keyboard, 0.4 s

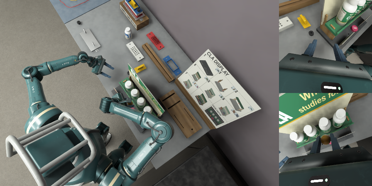R -61 949 212, 51 83 22, 40 0 -92, 31. L -210 1045 454, 72 65 -22, -28 -1 -96, 56. Base. Camera 2005, -1 96 28, 100 1 0

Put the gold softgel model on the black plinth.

R> a29 f77 w33 e9 x31
